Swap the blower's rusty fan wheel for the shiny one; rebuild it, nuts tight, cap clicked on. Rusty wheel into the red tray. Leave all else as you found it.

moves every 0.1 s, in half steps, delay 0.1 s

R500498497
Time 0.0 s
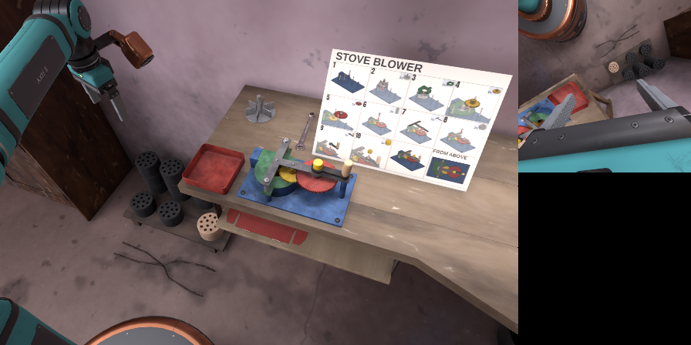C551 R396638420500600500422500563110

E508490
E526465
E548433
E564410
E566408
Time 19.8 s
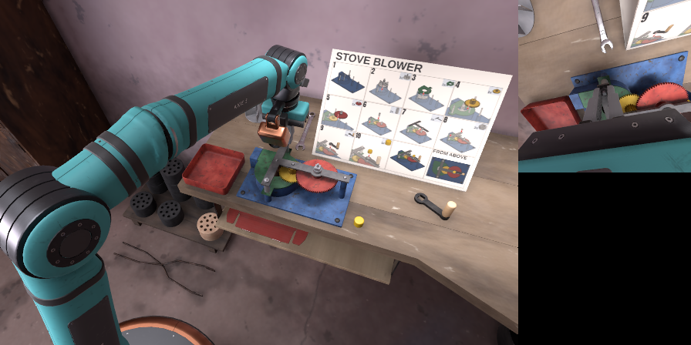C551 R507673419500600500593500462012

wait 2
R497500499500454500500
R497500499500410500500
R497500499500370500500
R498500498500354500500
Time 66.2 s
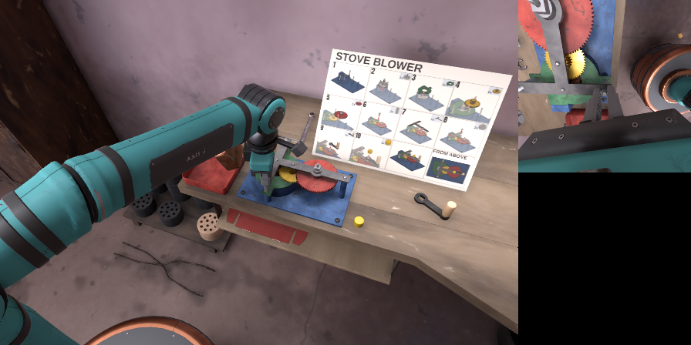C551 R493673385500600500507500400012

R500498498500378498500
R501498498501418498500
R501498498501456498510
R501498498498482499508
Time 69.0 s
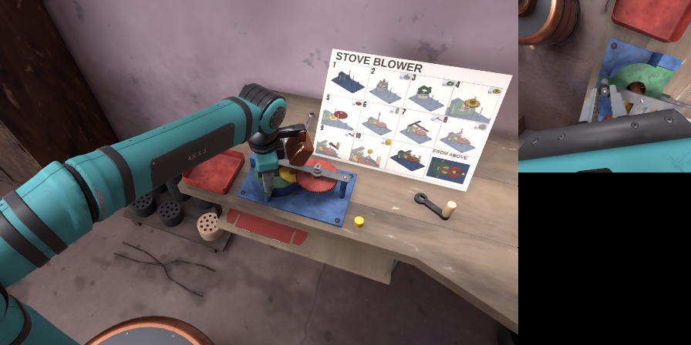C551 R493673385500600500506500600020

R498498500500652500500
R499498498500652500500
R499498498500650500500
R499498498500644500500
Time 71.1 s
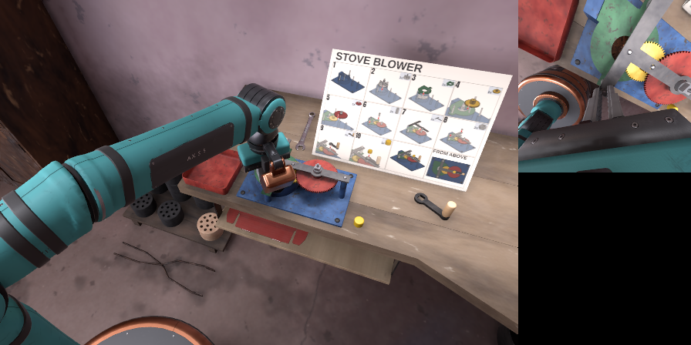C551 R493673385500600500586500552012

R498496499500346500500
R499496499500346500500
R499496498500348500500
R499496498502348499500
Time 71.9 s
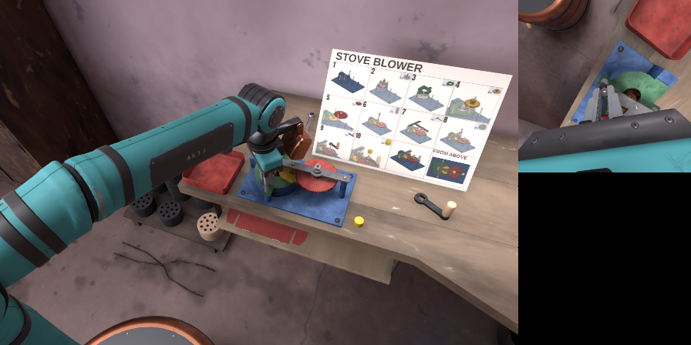C551 R493673385500600500444500583012

R500496497500348500500
R499496498500348500500
R499496498500348500500
R499496498500346500500
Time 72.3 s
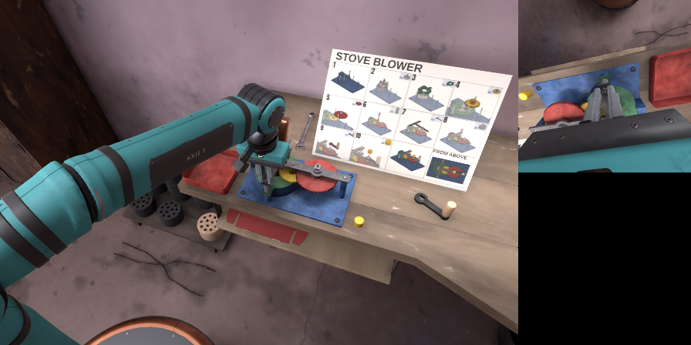C551 R493672385500600500401500517012

R500496498500346500500
R500496498500346500500
R501496498500348500500
R499496497500348500500
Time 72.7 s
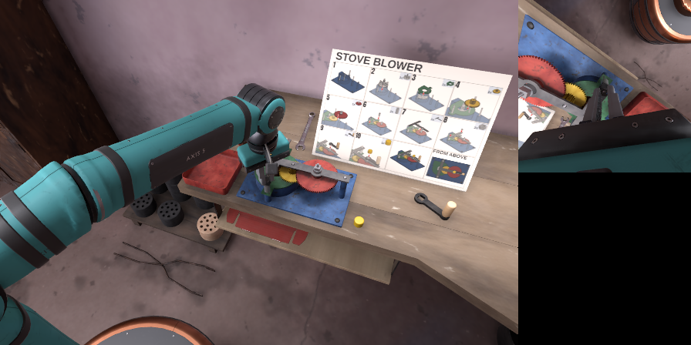C551 R493672385500600501420501439012

R500496497499348499500
R500496497499346498500
R501496497499348498500
R502496498500354500500
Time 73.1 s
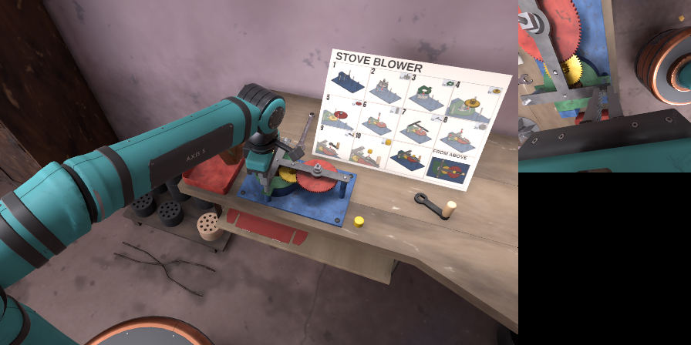C551 R493672385500600501489501401012

R500496498498366500500
R500498498498400500500
R501498498500440500510
R501498498500474500508
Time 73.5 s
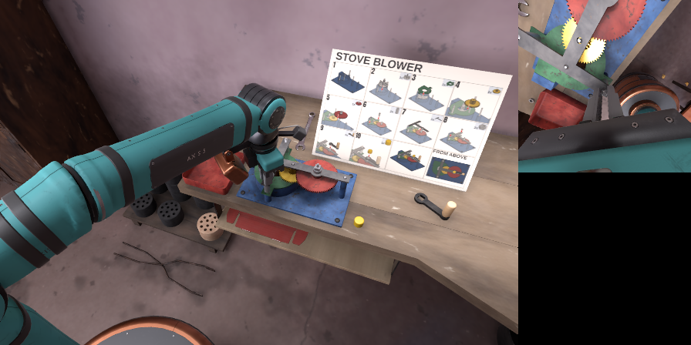C551 R493672385500600500553500415013

R501498498500494500500
R498498499498534499500
R498498499498580499500
R498498499498620499500
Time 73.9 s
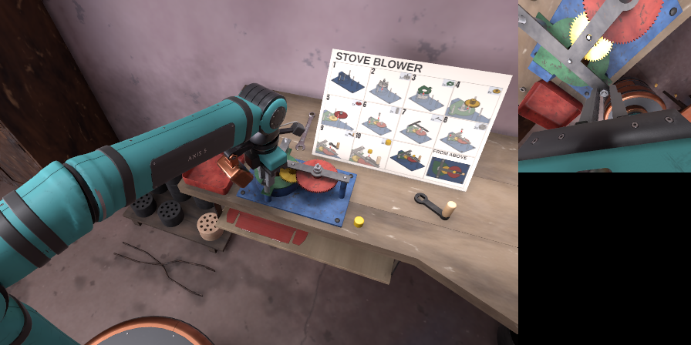C551 R493672385500600500553500415020

R498496499500642500500
R498496499500650500500
R498498498502652500500
R500498498500654500500
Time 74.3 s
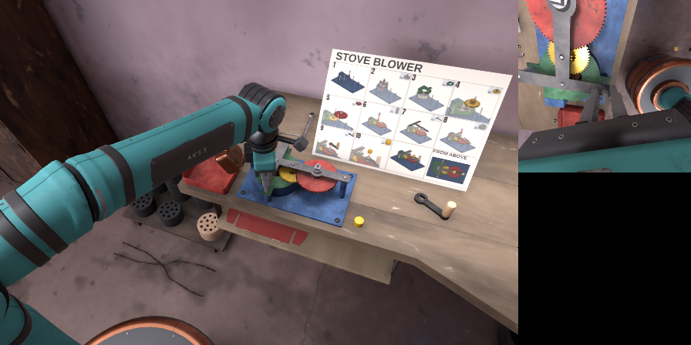C551 R493672385500600500483500401020

R499498498500654500500
R499498498500654500500
R499498498502652499500
R498498499501652498500
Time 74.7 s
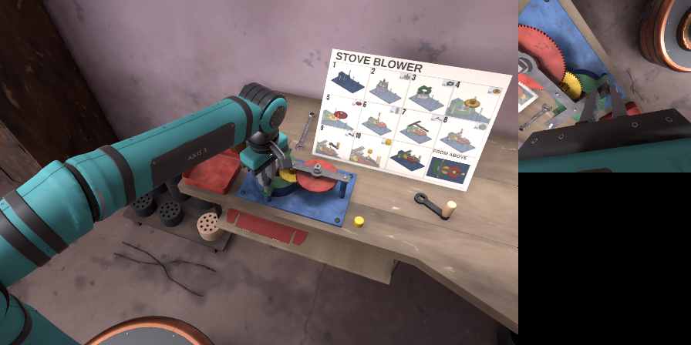C551 R493672385499600500416499445020

R498498499501652498500
R498498499500654500500
R498498500500654500500
R498496498500654500500
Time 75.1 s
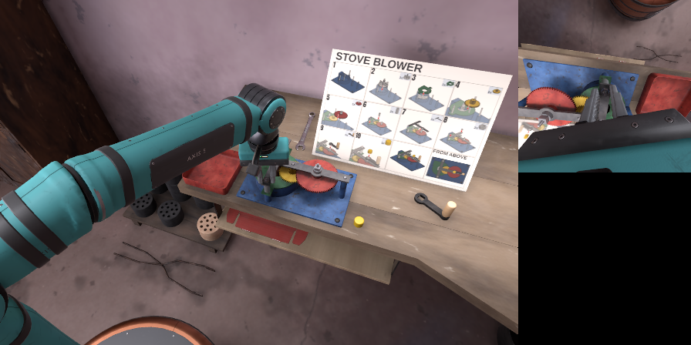C551 R493672385500600500403500523020

R499496498500652500500
R499496498500652500500
R499498499500652500500
R498498499500652500500
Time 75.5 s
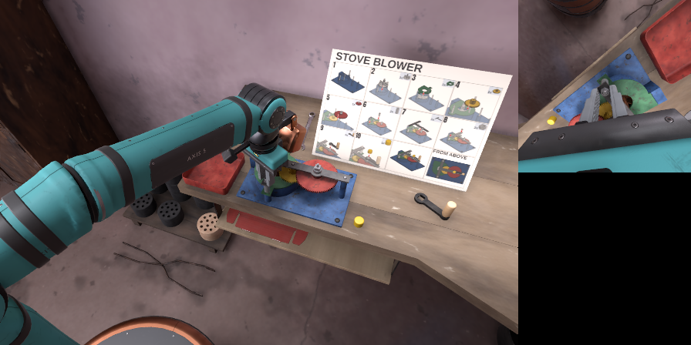C551 R493672385500600500449499586020

R498498499498654499500
R498498500498654500500
R498498500498654500500
R500498498500652500500
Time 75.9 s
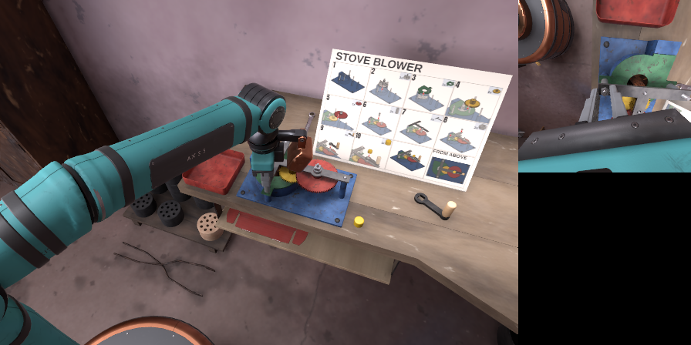C551 R493672385500600500528500596020

R499498498500652500500
R499498498500646500500
R499498499500638500500
R498498499500608500500
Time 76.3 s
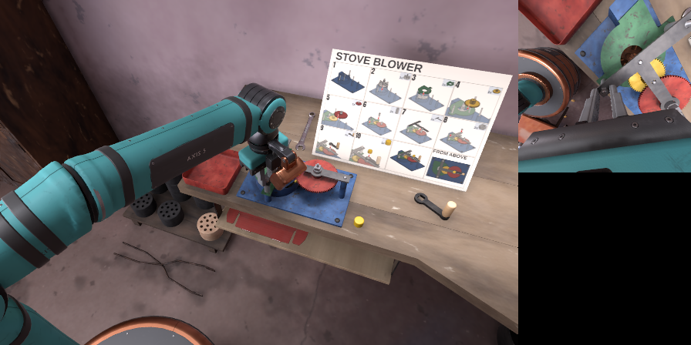C551 R493672385500600500588500547020

R498498499500568500500
hold
hold
hold
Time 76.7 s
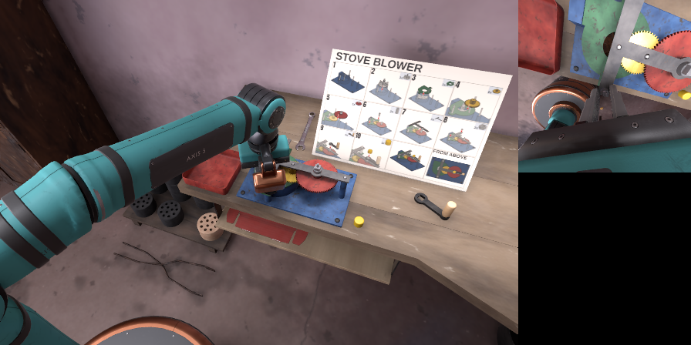C551 R493672385500600500599500511020

hold
R500496498500500500480
hold
hold
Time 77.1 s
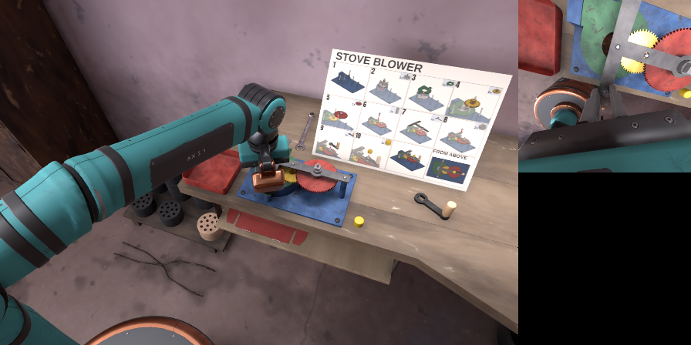C551 R493672385500600500599500510012

hold
hold
R500498498500472500500
R500496498500428500500
R500496498500386500500
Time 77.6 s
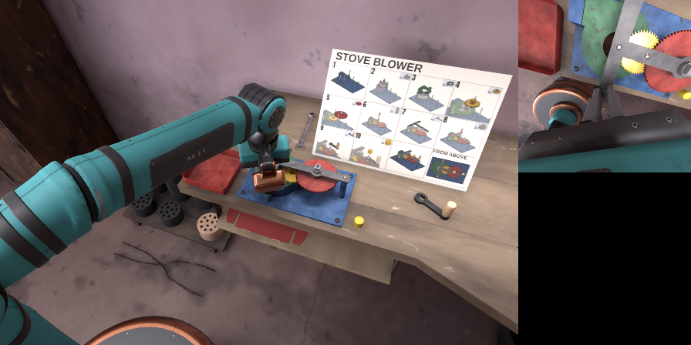C551 R493672385500600500598500521012

R500496498500360500500
R501496498500350500500
R499496497501348498500
R499496499501348499500
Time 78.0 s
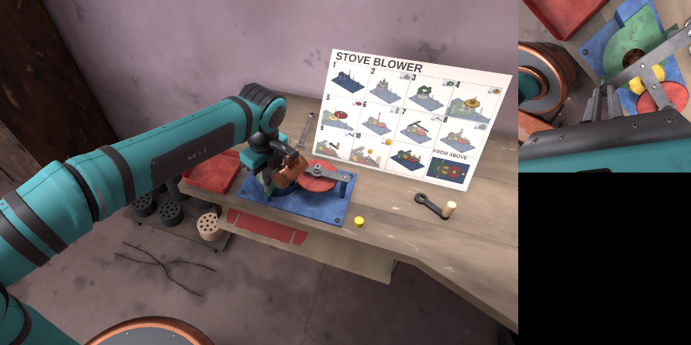C551 R493672385499600500557501582012

R499496498502348499500
R499496498502346499500
R500496498502346500500
R500496498500346500500
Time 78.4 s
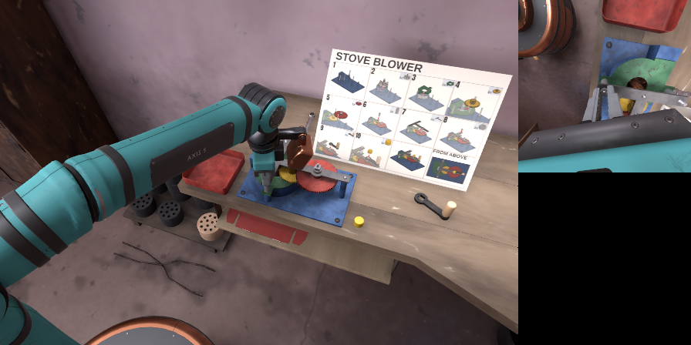C551 R493672385500600500479500598012

R500496498500348500500
R499498497500348500500
R500496497500348500500
R500496497500346500500
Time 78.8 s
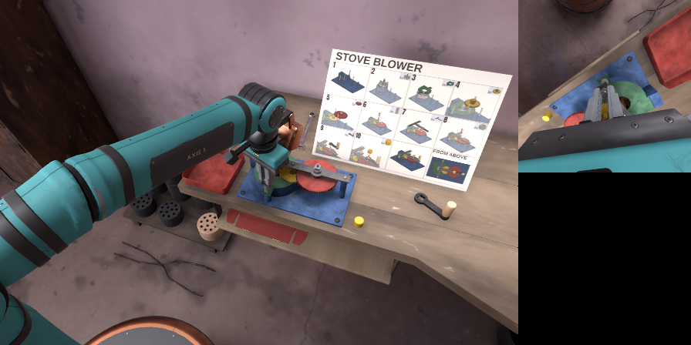C551 R493672385500600500415500553012

R499496498500346500500
R499496498500346500500
R500496498500348500500
R500496498500348500500
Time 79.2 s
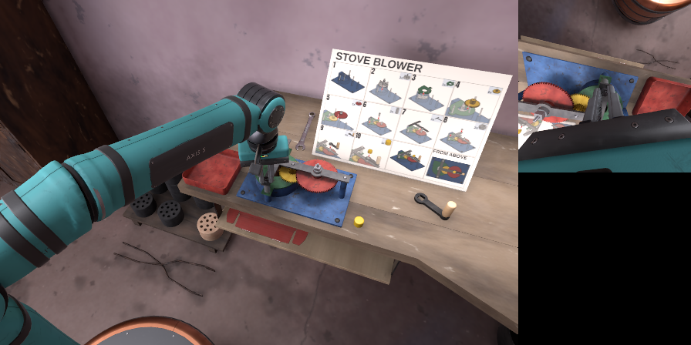C551 R493672385500600500401500484012

R501496498500348500500
R501496498500346500500
R500496497500346500500
R500496497500346500500
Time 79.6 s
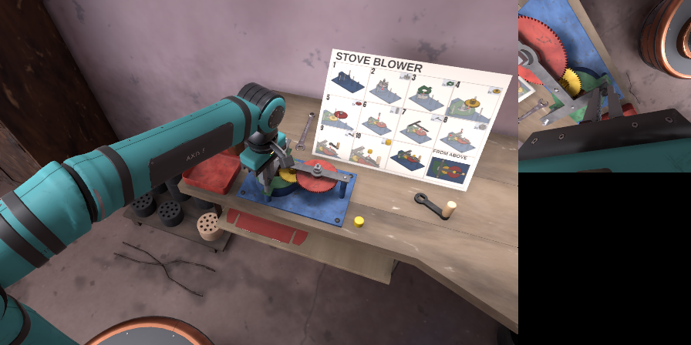C551 R493672385500600500452500412012

R501496497500346500500
R499496498500352500500
R500496498500360500500
R500498498500386500500
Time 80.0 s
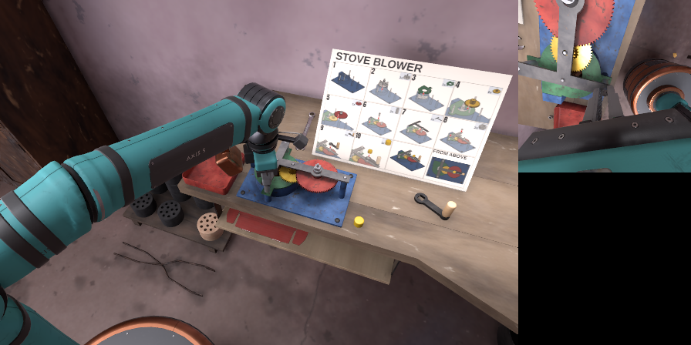C551 R493672385500600500529500404012

R501498498500424500500
R501498498500462500510
R501498498500486500508
hold
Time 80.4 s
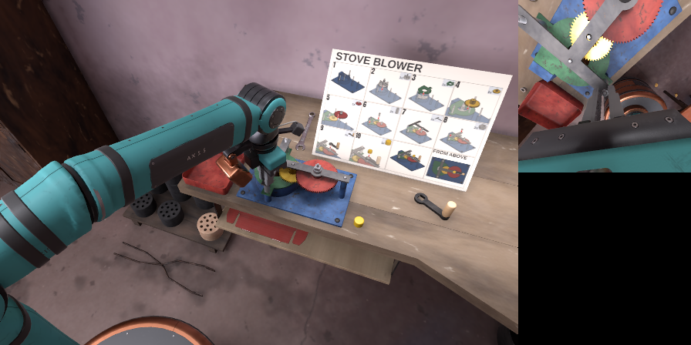C551 R493672385500600500558500419020

R498498499
R498498499500520500500
R498498499500562500500
R498498499500606500500
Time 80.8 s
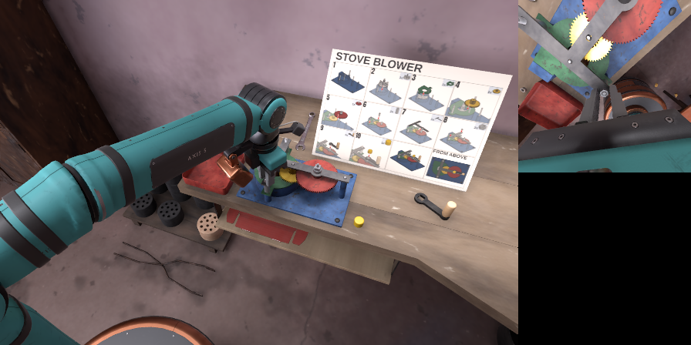C551 R493672385500600500551500414020

R498496499500634500500
R498496499500648500500
R498496498500652500500
R498498498500652500500
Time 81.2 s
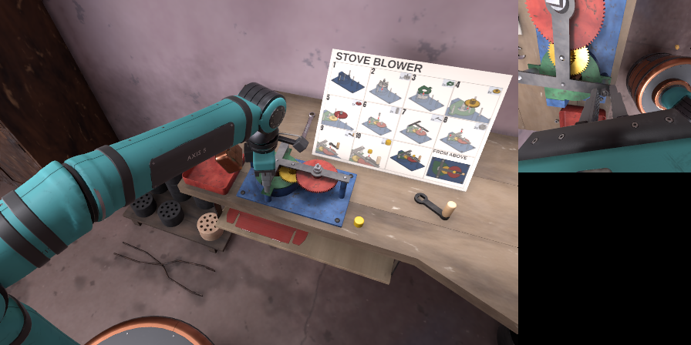C551 R493672385500600500481500402020

R498498498500652500500
R499498498500652500500
R499498498500654500500
R499498499500654500500
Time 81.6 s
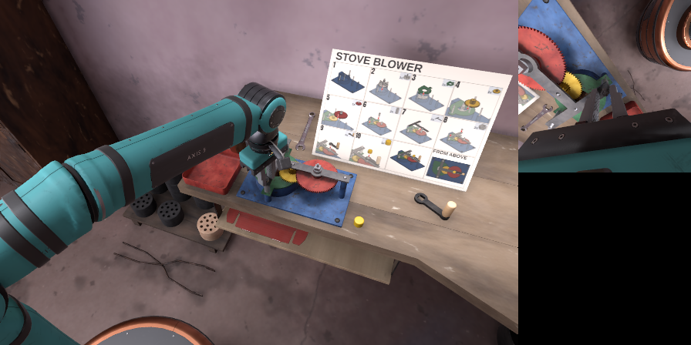C551 R493672385500600500416500446020

R498498499500654500500
R498498499500652500500
R498498500500652498500
R500498498500652498500
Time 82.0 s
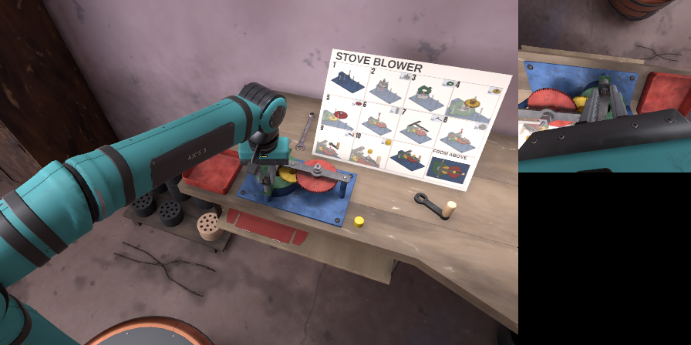C551 R493672385499600500403499524020

R500498498500654498500
R499498498500654500500
R499498498500654500500
R498498499500652500500
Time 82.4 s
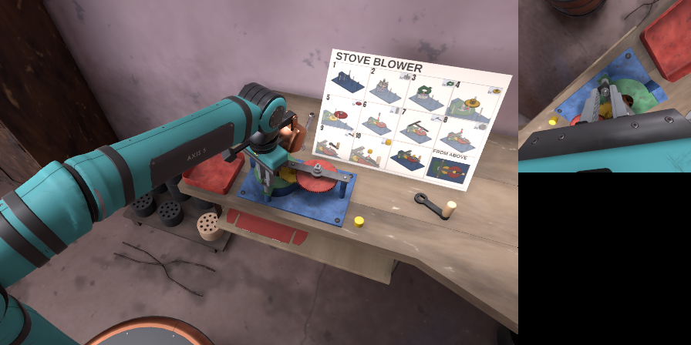C551 R493672385500600500451500587020

R498496499500652500500
R498496499500652500500
R498496500500654500500
R498498498500654500500
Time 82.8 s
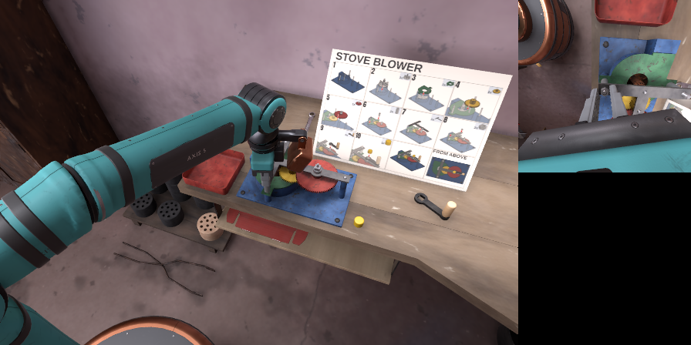C551 R493672385500600500530500596020

R499498498500654500500
R499498498500650500500
R499498498498642501500
R498498499499622502500
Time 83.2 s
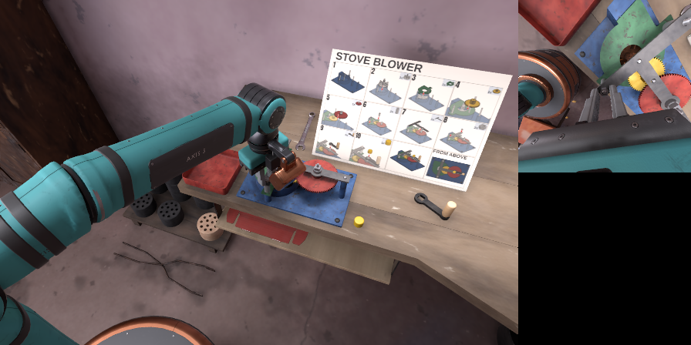C551 R493672385500600501589500545020

R498498499500582500500
R500498500500544500480
hold
hold
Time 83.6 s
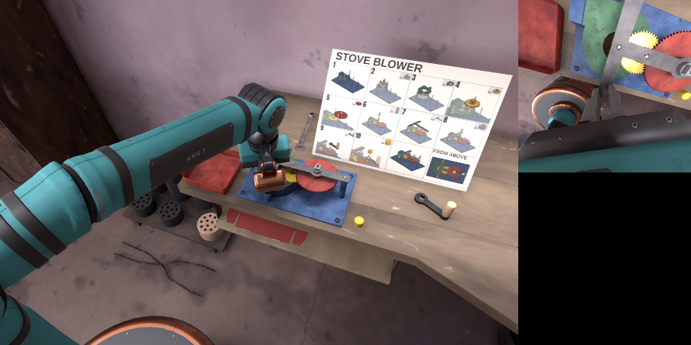C551 R493672385500600500599500511012

hold
R500498500500488500500
R500498500500446500500
R500498500500402500500
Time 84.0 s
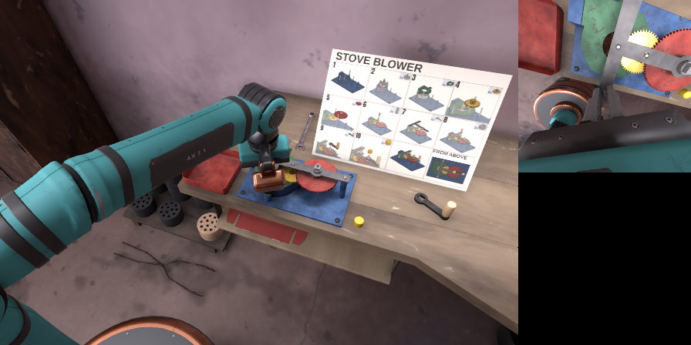C551 R493672385500600500599500516012

R500498500500370498500
R500498500501354498500
R500498500501348498500
R498498499501346498500
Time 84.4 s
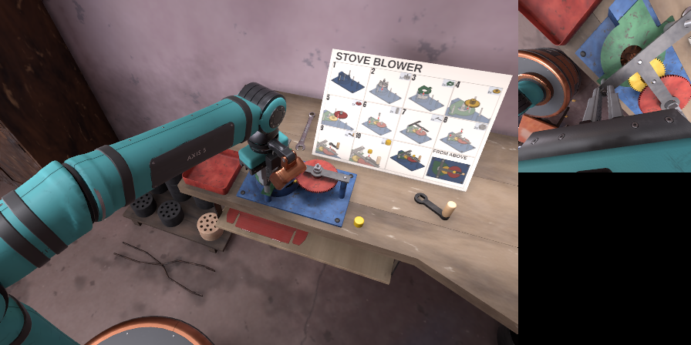C551 R493672385500600500564500577012

R499498498502348499500
R499498498500348500500
R499498498500348500500
R500498498500348500500
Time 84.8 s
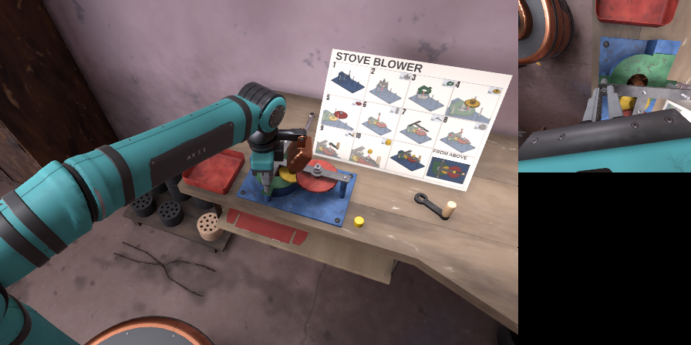C551 R493672385500600500488500599012

R498498498502348500500
R499498497502348501500
R499498497500348500500
R500498497500348500500
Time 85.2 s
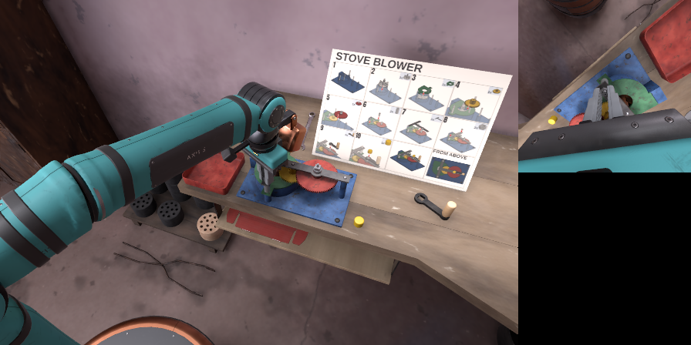C551 R493672385500600500420500560012

R499498498500348500500
R499498498500348500500
R500498498500348500500
R500498498500348500500
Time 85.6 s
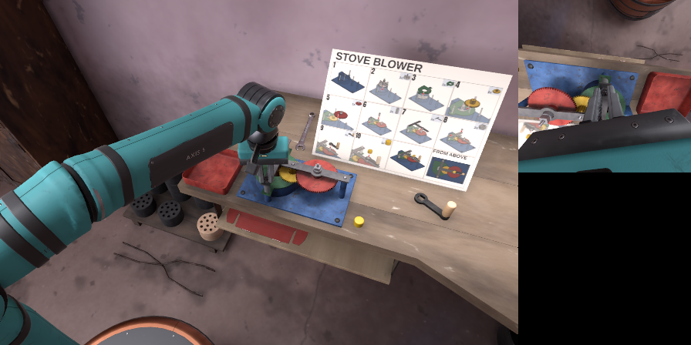C551 R493672385500600500400500494012

R500498498500348500500
R501498498500352500500
R499498497500362500500
R500496497500388500500
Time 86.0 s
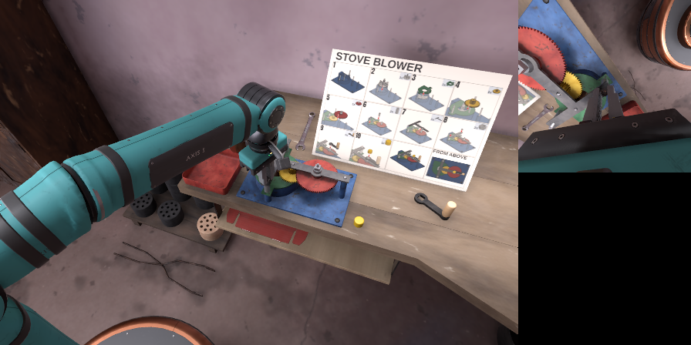C551 R493672385500600501442500419012

R500494497500428500500
hold
R499494498
hold
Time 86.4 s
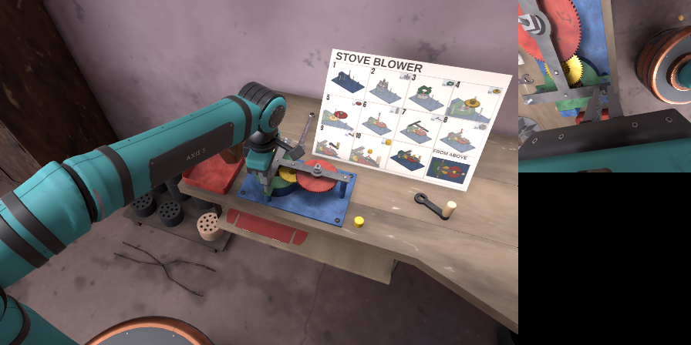C551 R493671385500600501470500405012

hold
R499496498
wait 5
R497498499
hold
hold
R499486498500498500500
R497472505
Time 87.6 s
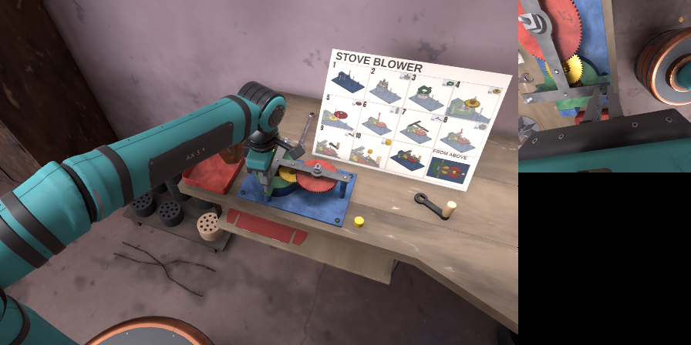C551 R493671385500600500470500405012

R491466532500500500500
R483470566500504500500
R473482603500506500500
R469496627500506500500
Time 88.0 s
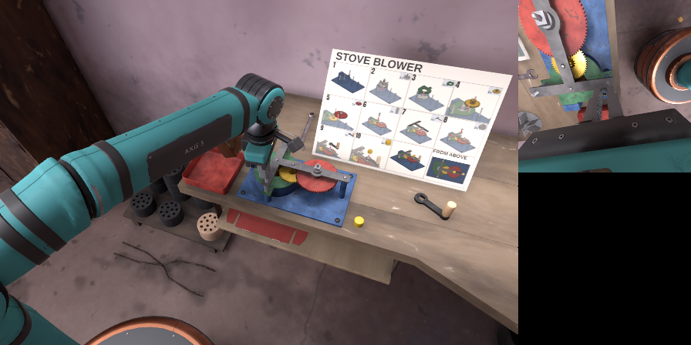C551 R491667390500600500469500405012

R464510642500506500500
R462524646500508500500
R462542642500508500500
R465560634502508499500
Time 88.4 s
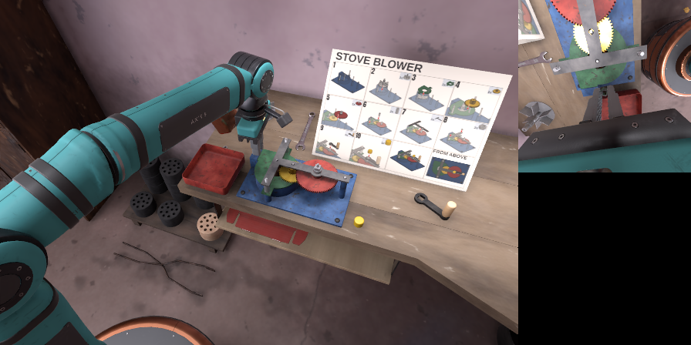C551 R486669411500600499466499406012

R469584618
R474602600503504501500
R481608572
R488602546
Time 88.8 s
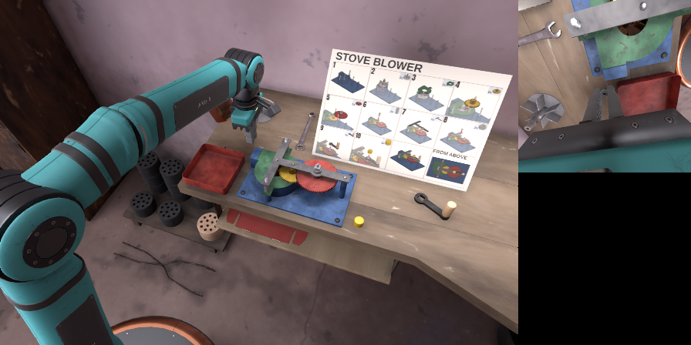C551 R482681430500600499463500407012

R494580522502502499500
R497558508
R500534500
hold
